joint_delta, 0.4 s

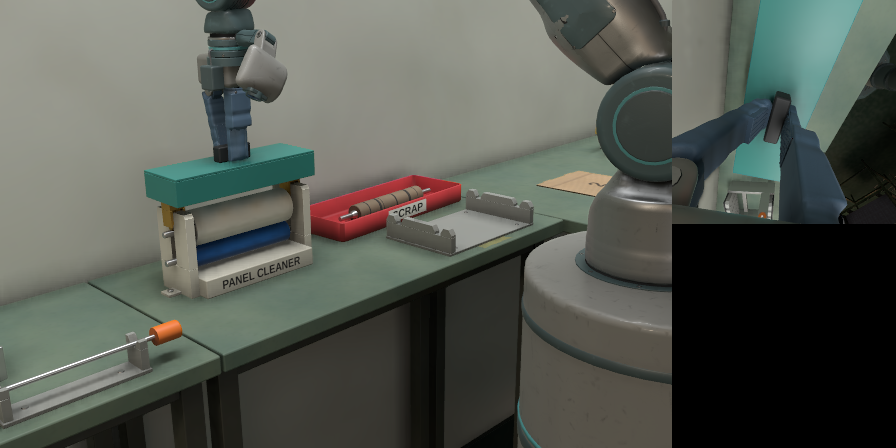R joints -15 36 83 0 60 -75, 634 157 201, 0 1 -100, -100 0 0, 17. Torso joints 255. Base. Camera -365 861 454, 71 -64 -30, -68 -73 -3

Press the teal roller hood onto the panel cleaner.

R500506507500487500491
